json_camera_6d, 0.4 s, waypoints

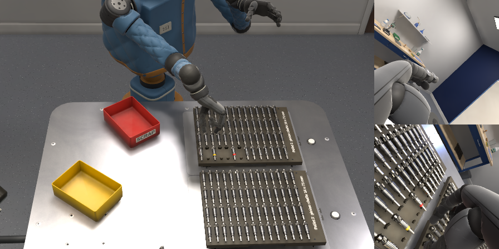R 83 18 1808, -14 93 33, 99 12 8, 15, tips 16 25 123, 25 68 125, 6 44 75, -13 40 67. L 294 -412 1972, -1 71 -71, -100 5 7, 96, tips 17 13 122, 29 -106 124, 6 -107 125, -18 -107 121. Camera 1411, 4 -72 -69
{"right": {"position": [0.083, 0.018, 1.808], "rotation": [-0.039, -0.342, 0.939, 0.989, 0.118, 0.084], "gripper": 0.015, "thumb": [0.016, 0.025, 0.123], "index": [0.025, 0.068, 0.125], "middle": [0.006, 0.044, 0.075], "ring": [-0.013, 0.040, 0.067]}, "left": {"position": [0.294, -0.412, 1.972], "rotation": [-0.086, -0.707, -0.702, -0.996, 0.051, 0.071], "gripper": 0.096, "thumb": [0.017, 0.013, 0.122], "index": [0.029, -0.106, 0.124], "middle": [0.006, -0.107, 0.125], "ring": [-0.018, -0.107, 0.121]}}

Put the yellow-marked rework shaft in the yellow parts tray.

{"right": {"position": [0.104, 0.078, 1.849], "rotation": [0.188, -0.346, 0.919, 0.982, 0.074, -0.173], "gripper": 0.014, "thumb": [0.017, 0.025, 0.123], "index": [0.026, 0.068, 0.124], "middle": [0.006, 0.044, 0.075], "ring": [-0.013, 0.040, 0.067]}, "left": {"position": [0.293, -0.413, 1.972], "rotation": [-0.087, -0.708, -0.701, -0.996, 0.052, 0.071], "gripper": 0.096, "thumb": [0.017, 0.013, 0.122], "index": [0.029, -0.106, 0.124], "middle": [0.006, -0.107, 0.125], "ring": [-0.018, -0.107, 0.121]}}
